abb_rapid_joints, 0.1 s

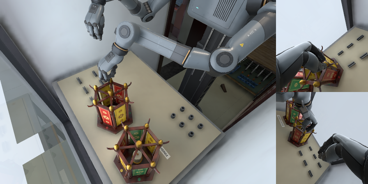R joints 22 31 2 114 45 -95 -6, 576 -270 335, 0 1 -100, 87 50 0, 0, tips 17 41 123, 24 53 125, 6 50 124, -13 41 61. L joints 57 11 -57 77 24 -80 63, 635 -90 250, -6 0 -100, -100 7 6, 10, tips 17 -34 124, 25 -60 125, 6 -60 125, -13 -40 67. Torso joints 800. Base. Camera 827 353 748, -39 -47 -79, -80 60 4
T_ROB_R: MoveAbsJ [21.7,30.7,1.9,114.1,45.4,-94.6,-6.0], vmax, fine, tool0;
T_ROB_R: g_MoveTo 0.0;
T_ROB_R: Set_thumb [16.6,41.4,122.9];
T_ROB_R: Set_index [24.0,52.6,124.6];
T_ROB_R: Set_middle [5.6,50.0,123.8];
T_ROB_R: Set_ring [-13.3,41.5,60.7];
T_ROB_L: MoveAbsJ [56.8,11.3,-56.7,77.2,24.3,-80.2,63.1], vmax, fine, tool0;
T_ROB_L: g_MoveTo 9.8;
T_ROB_L: Set_thumb [16.9,-33.8,123.6];
T_ROB_L: Set_index [24.6,-59.8,125.2];
T_ROB_L: Set_middle [5.6,-60.4,125.0];
T_ROB_L: Set_ring [-13.1,-40.0,67.2];
Set_torso [799.6];
Set_base [0.0,0.0,0.0];

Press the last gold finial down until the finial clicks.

T_ROB_R: Set_thumb [17.6,44.4,122.0];
T_ROB_R: Set_index [24.0,49.8,123.9];
T_ROB_R: Set_middle [5.6,49.3,123.4];
T_ROB_R: Set_ring [-13.4,41.7,60.7];
T_ROB_L: g_MoveTo 1.1;
T_ROB_L: Set_thumb [16.9,-38.4,123.6];
T_ROB_L: Set_index [23.6,-53.8,125.0];
T_ROB_L: Set_middle [5.6,-55.1,124.9];
T_ROB_L: Set_ring [-13.1,-40.0,67.5];
Set_base [0.1,0.0,0.0];
